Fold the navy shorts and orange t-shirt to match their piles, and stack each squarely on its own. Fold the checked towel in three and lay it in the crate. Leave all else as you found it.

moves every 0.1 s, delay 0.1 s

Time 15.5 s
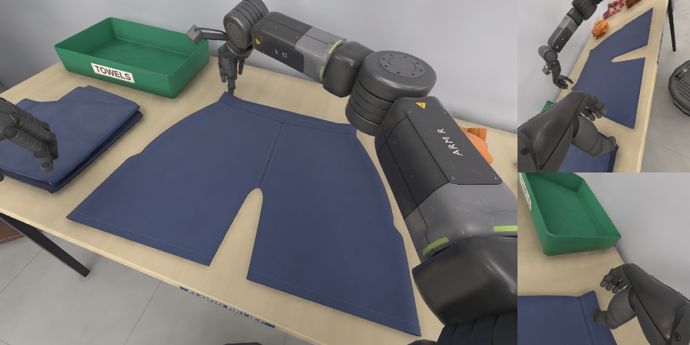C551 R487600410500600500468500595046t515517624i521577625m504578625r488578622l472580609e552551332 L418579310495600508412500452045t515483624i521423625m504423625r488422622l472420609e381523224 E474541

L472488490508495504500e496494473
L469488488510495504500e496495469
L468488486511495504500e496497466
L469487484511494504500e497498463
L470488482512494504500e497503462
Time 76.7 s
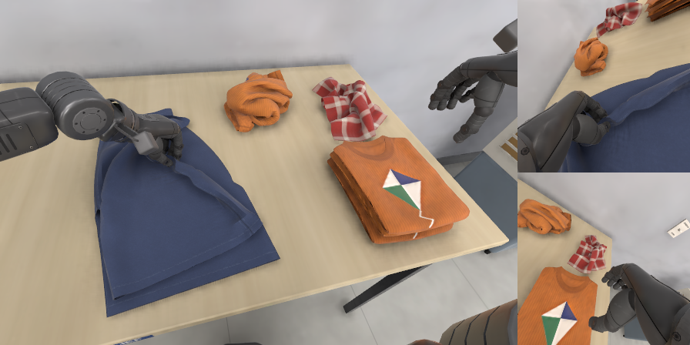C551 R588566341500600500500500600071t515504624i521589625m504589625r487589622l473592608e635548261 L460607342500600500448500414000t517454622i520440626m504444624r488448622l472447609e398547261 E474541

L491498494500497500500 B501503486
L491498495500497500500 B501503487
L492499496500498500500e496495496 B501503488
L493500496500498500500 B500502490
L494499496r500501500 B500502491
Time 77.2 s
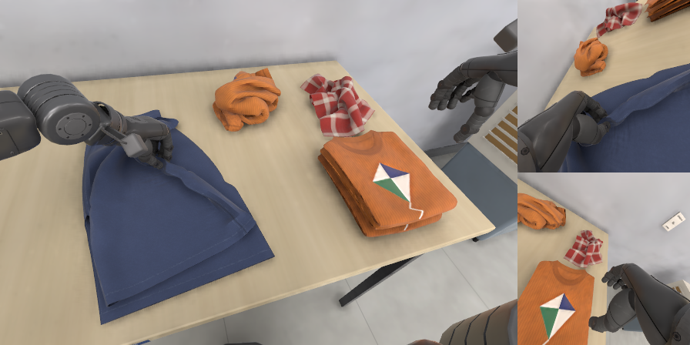C551 R589565341500600500500500600071t515504624i521589625m504589625r487589622l473592608e635548261 L456606340500600500452500412000t517454622i520440626m504444624r488448622l472447609e395546258 E474541

L495499496500499500500 B500502493
L496499497500499500500 B501502494
L496499497 B501501495
L498499498500499500500
L499499499 B500500498
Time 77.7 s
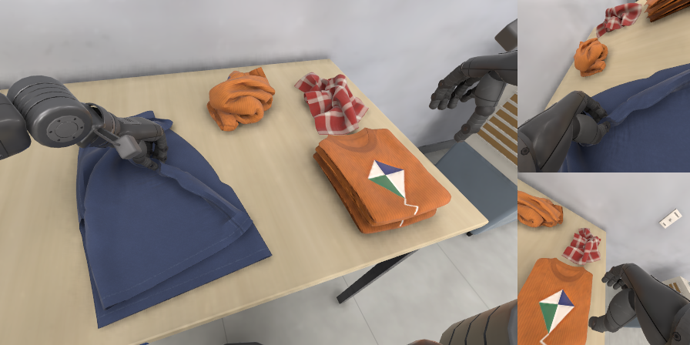C551 R589565341500600500500500600071t515504624i521589625m504589625r487589622l473592608e635548260 L454606339500600500454500411000t517454622i520440626m504444624r488449622l472447609e394545257 E474541

hold
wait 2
E501501
E516503
E544508
E573513
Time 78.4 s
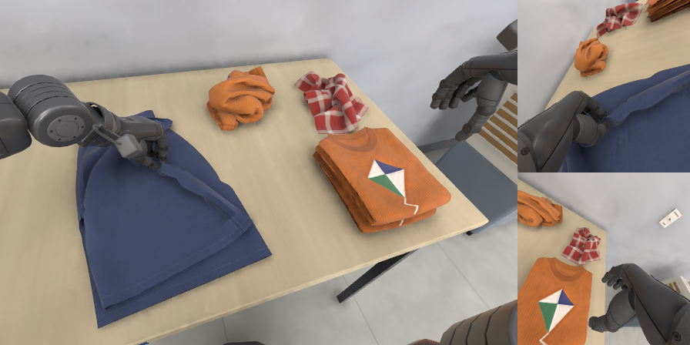C551 R590565340500600500501500600071t515504624i521589625m504589625r487589622l473592608e635548259 L455606340500600500454500411000t517454622i520440626m504444624r488449622l472447609e394545258 E475541

E588516
E582515
E556510
hold
hold
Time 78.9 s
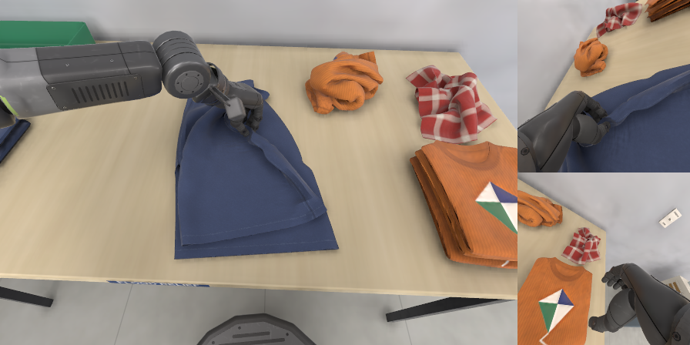C557 R625564299500600500539500592071t515504624i521589625m504589625r487589622l473592608e636547206 L500605350500600500423500436000t517454622i520440626m504444624r488449622l472447609e413544298 E498546

hold
hold
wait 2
L499494499500501500500
L500489498500502500500
L501482498500503500500
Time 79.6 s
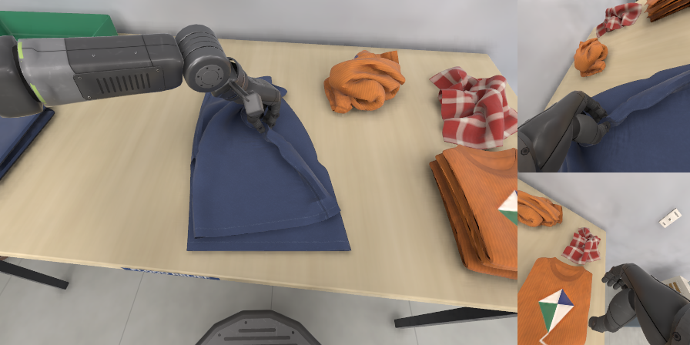C557 R627564296500600500541500591071t515504624i521589625m504589625r487589622l473592608e635547203 L503604350500600500421500438000t517454622i520440626m504444624r488449622l472447609e414544300 E499546

L502479498500504500500
L506479498500506501500
L510482498499508503500
L516488498497509505500
L521492497496510506500
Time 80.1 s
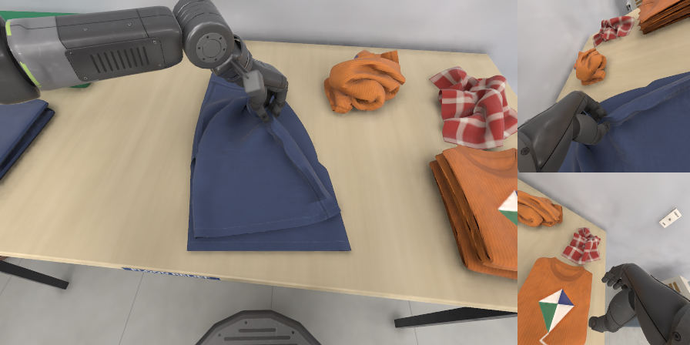C557 R627564296500600500541500591071t515504624i521589625m504589625r487589622l473592608e635547203 L506595350498600499416498446000t517454622i520440627m504444624r488449622l472447609e417541301 E499546

L523496497496510508500
L522499497496510508500e539494508
L520505497496509509500e539497506
L517510498497507510500
L513513498497506509500
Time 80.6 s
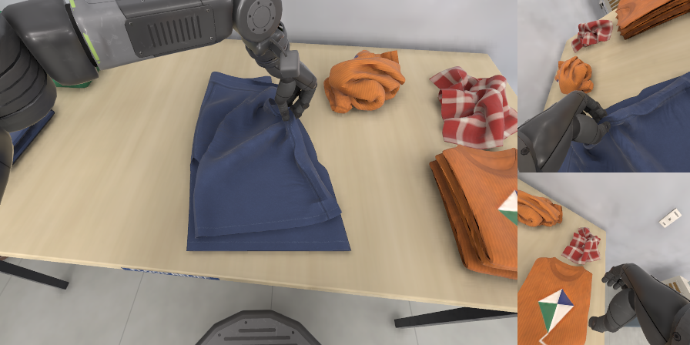C557 R627564296500600500541500591071t515504624i521589625m504589625r487589622l473592608e635547203 L516594349483598493409482462000t517455622i520440626m504444624r488449622l472447609e435539305 E499546

L510514498498505507500
L506511498499503504500
L504507499499502503500
L501503499
hold
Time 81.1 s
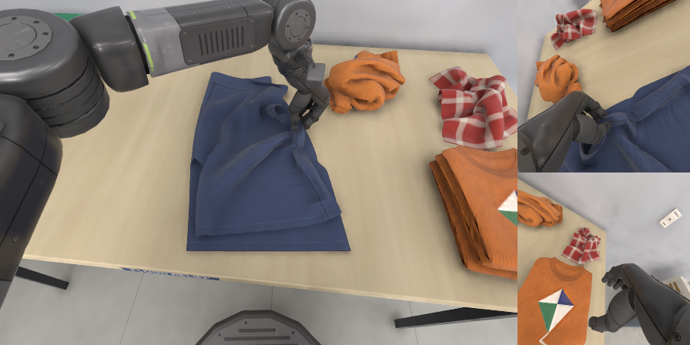C557 R626564296500600500541500591071t515504624i521589625m504589625r487589622l473592608e635547203 L521601348471595490409470470000t517455622i520440626m504445624r488449622l472447609e447542306 E499546

hold
hold
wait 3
R496499501501499501500
R490500504501497503500
R483502507502496506500
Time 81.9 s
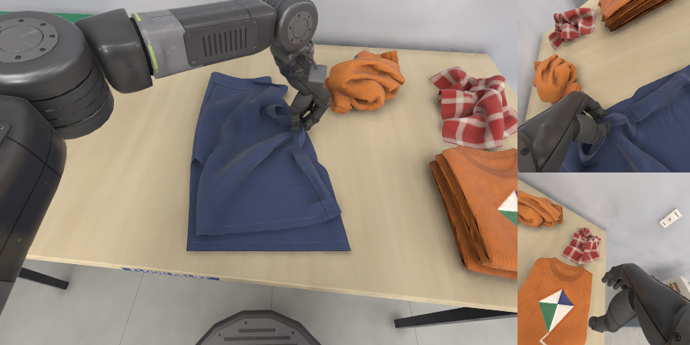C557 R626564296500600501541499591071t515504624i521589625m504589625r487589622l473592608e635547203 L521601348471595490410469470000t517455622i520440626m504445624r488449622l472447609e447542306 E499546

R477502510502494508500
R470502512503492511500e501497505
R463503513504491514500e501497505
R457502513504491517500e502499506
R451499513504490520500e502497510
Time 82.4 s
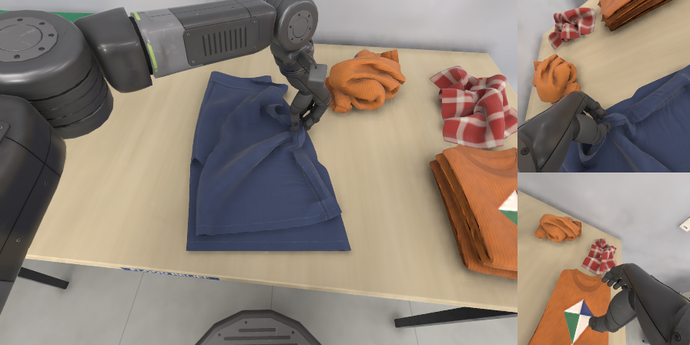C557 R612565302482598504529502596071t515504624i521589625m504589625r487589622l473592608e636546206 L521601348471595490410469470000t517455622i520440626m504445624r488449622l472447609e447542306 E499546

R446497513504490523500e503499510
R442494512504491527500e502498512
R439489510503492531500e502498513
R438484508501494534500e503501514
R441479507499496537500e503501515
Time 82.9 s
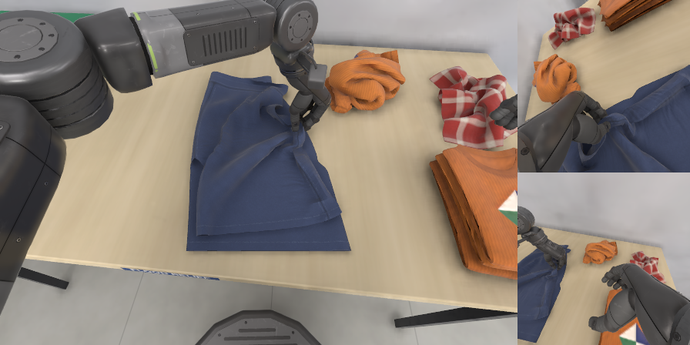C557 R582563308441581503511505599071t515504624i521589625m504589625r487589622l473592608e637545213 L521601348471595490410469470000t517455622i520440626m504445624r488449622l472447609e447542306 E499546

R445474507497498540500e503502515
R452471509494501542500e502500517
R461469512490504543500
R472470517487508544500
R482475522483511544500
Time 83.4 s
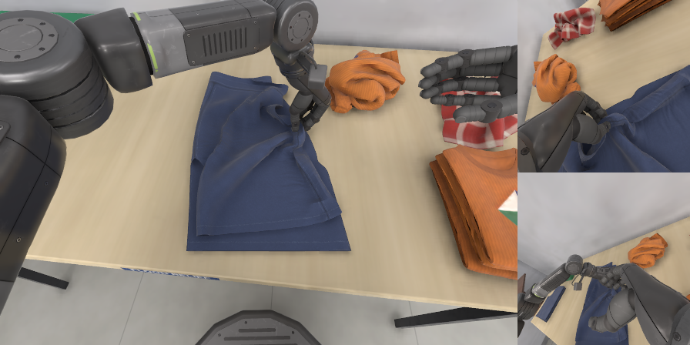C557 R554548313403522498502518598071t515504624i521589625m504589625r487589622l473592608e639546222 L521601348471595490410469470000t517455622i520440626m504445624r488449622l472447609e447542306 E499546

R491484526478514543500
R498494528473515541500
R500503526470514539500
R497511521467511537500
R492517514464507535500
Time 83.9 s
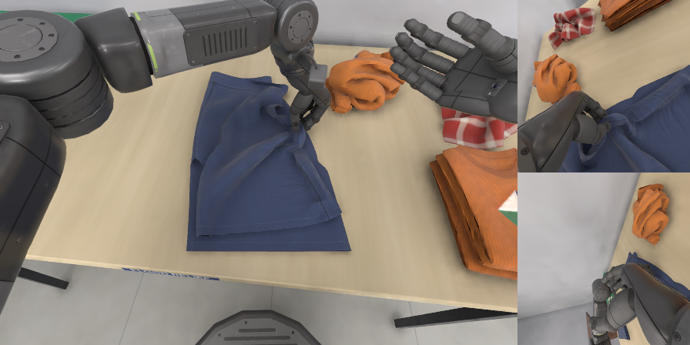C557 R551540329420450533493563578071t515504624i521589625m504589625r487589622l473592608e639551234 L521601348471595490410469470000t517455622i520440626m504445624r488449622l472447609e447542306 E499546

R489520509462505533500
R488522507461505533500
R491525508459507533500
R497528511458510533500
R502530513456513533500
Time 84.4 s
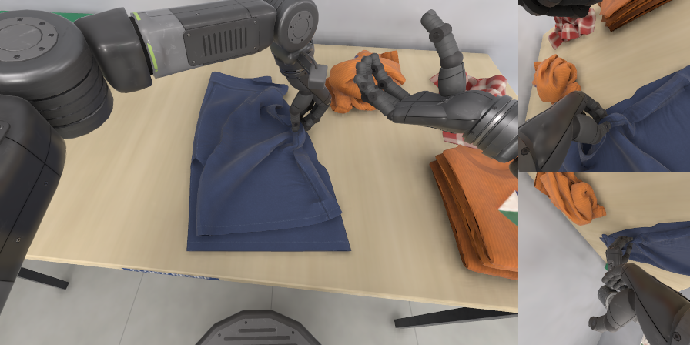C557 R548551336455450574456585530071t515504624i521589625m504589625r487589622l473592608e638554242 L521601348471595490410469470000t517455622i520440626m504445624r488449622l472447609e447542306 E499546

R505533511455516531500
R504533506455518530500
R500532498455518528500
R496530491456517525500e493508520
R492527484458516522500
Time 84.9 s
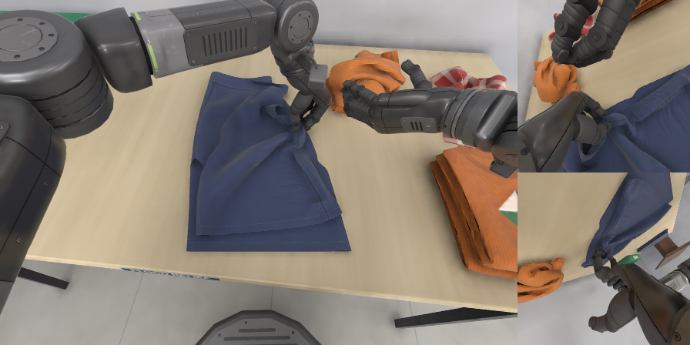C557 R551571341495512599416554489071t515504624i521589625m504589625r487589622l473592608e635557253 L521601348471595490410469470000t517455622i520440626m504445624r488449622l472447609e447542306 E499546

R489524478458515519500
R487516473461513516500
R487512470464512513500
R487508469466511511500
R487504470469509508500e493505513
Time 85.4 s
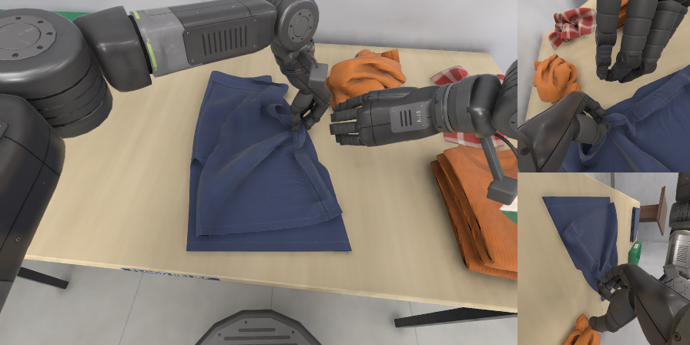C557 R547585328504576565402514489071t515504624i521589625m504589625r487589622l473592608e631559261 L521601347471595490410469470000t517455622i520440626m504445624r488449622l472447609e447542306 E499546

R489500471472507506500e493506512
R490498472474506504500
R492496475478504503500
R493494478481503502500
R495494481485503501500
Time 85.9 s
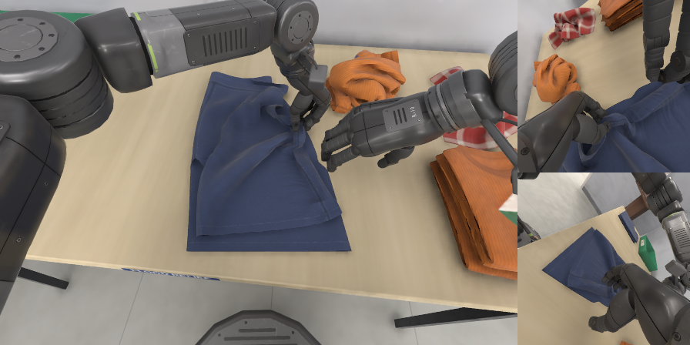C557 R542586312501598521400501498071t515504624i521589625m504589625r487589622l473592608e628561267 L521601348471595490410469470000t517455622i520440626m504445624r488449622l472447609e447542306 E499546

R496495485488502500500
R497496489491501500500
R498497493495501500500
R499498497498500500500
R499499498
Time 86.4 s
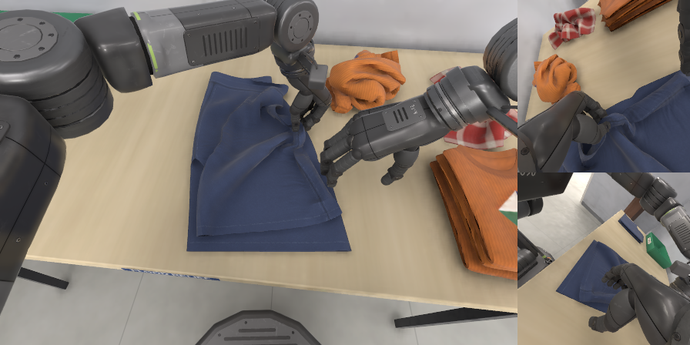C557 R540585304500600501400500501071t515504624i521589625m504589625r487589622l473592608e627561269 L521601348471595490410469470000t517455622i520440626m504445624r488449622l472447609e447542306 E499546

hold
hold
R495502501t500502500i500499500m500499500r500499500l500499500
R491506502500498500500t501506500i500497500r500496500l500496501
R488511504500497500500t501515500i500492500m500496500
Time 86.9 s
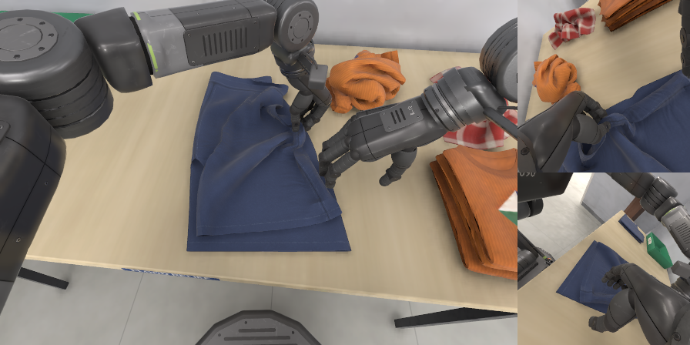C557 R539585304500600500400500501070t515505624i521589625m504589625r487589622l473591609e627561270 L521601348471595490410469470000t517455622i520440626m504445624r488449622l472447609e447542306 E499546

R486515505500496500500t500505500i500495500m500495500r500496500l500495500
R488518503500495500500t500503500i500495500m500495500r500496500l500495500
R491521502500495500500i500499500m500499500
R495522501t500505500i500497500m500499500
R497522499t500499500i500499500m500498500r500499500
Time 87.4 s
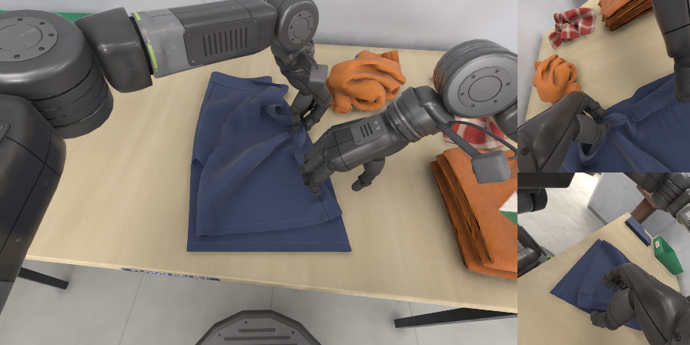C557 R534595306500600499400500493056t515513624i521582625m504584625r488583622l473584609e623566275 L521601348471595490410469470000t517455622i520440626m504445624r488449622l472447609e447542306 E499546

R499520498t500502500i500498500m500498500
R500517499t500497500i500501500m500498500
R499513499
R499509500i500501500m500499500
R499504499
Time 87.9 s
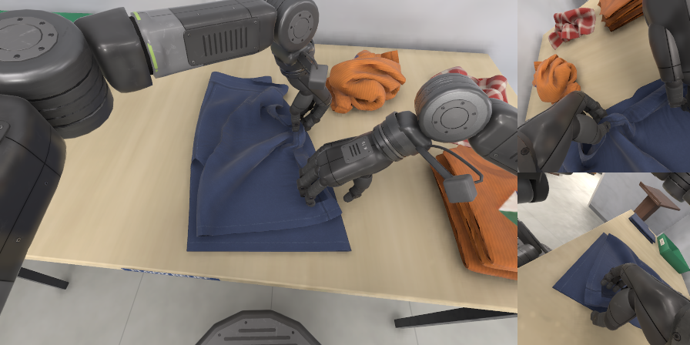C557 R534605306500600500400500493054t515513624i521581625m504582625r488582622l473583609e623570273 L521601348471595490410469470000t517455622i520440626m504445624r488449622l472447609e447542306 E499546

hold
hold
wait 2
Rt500501500i500499500r500495500l500496500
Rt500507500i500496500m500498500r500494500l500495500
R499499499t500502500i500498500r500498500l500498500
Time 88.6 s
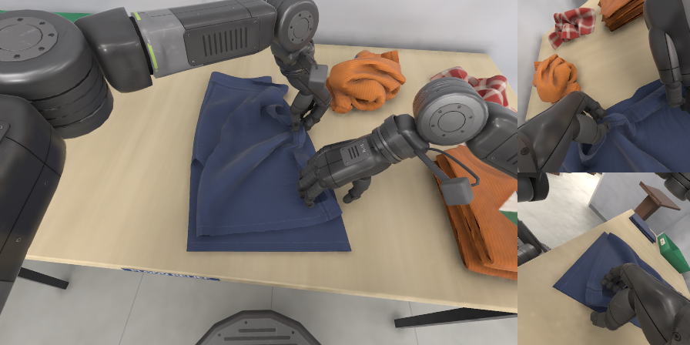C557 R534606306500600500400500493054t515513624i521581625m504582625r488580622l473581609e623570273 L521601348471595490410469470000t517455622i520440626m504445624r488449622l472447609e447542306 E499546

Rt500505500i500497500r500496500l500497500
Rt500499500i500499500m500498500r500501500l500502500
hold
Rt500499500m500499500r500499500l500499500
R499500499t500506500i500497500m500499500r500496500l500495500
Rt500502500i500498500m500497500r500498500l500498500
Rt500505500i500497500r500496500l500496500
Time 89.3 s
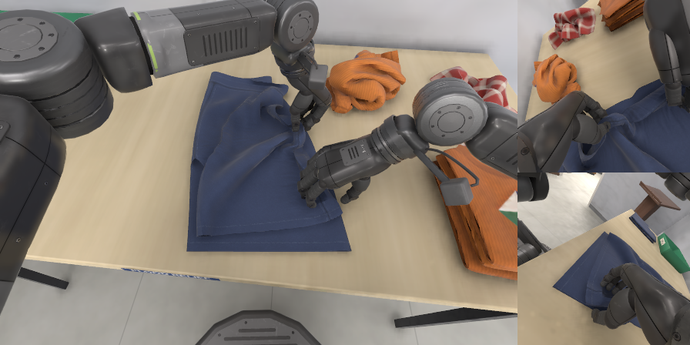C557 R534606306500600500400500493045t515518624i521577625m504578625r488575622l473577609e623571273 L521601348471595490410469470000t517455622i520440626m504445624r488449622l472447609e447542306 E499546

Rt501511498i500493499m500495499r500496500l500496500
Rt500499500i500499500m500499500r500501500l500501500
Rt500499500r500499500l500499500
Rt500501500i500499500m500498500r500496500l500496500
Rt500509498i500495499m500497499
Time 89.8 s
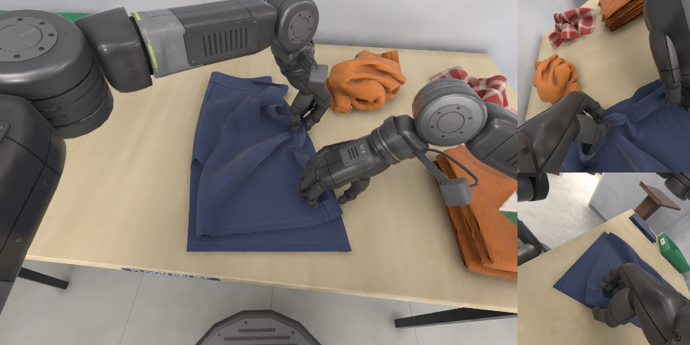C557 R534606306500600500400500493039t515521624i521574625m504575625r488573622l472575609e623571273 L521601348471595490410469470000t517455622i520440626m504445624r488449622l472447609e447542306 E499546

Rt501513498i500493499m500496499
Rt501520495i500490498m500494499l500498500
Rt502521493i500488497m500493498r500498500l500498500
Rt502520492i500488497m500492498r500497500l500497500
Rt501511496i500492498m500494499r500495500l500495500
